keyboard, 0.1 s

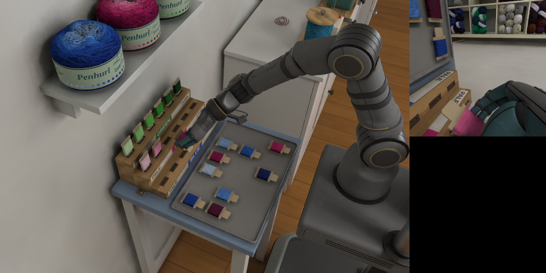R -58 797 721, -63 72 29, -43 -2 -90, 30, tips 12 18 104, 18 61 105, 4 61 105. Base. Camera 922, 0 74 68, 100 0 0

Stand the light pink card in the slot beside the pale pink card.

> a5 r1 w6 i2 j4 x15
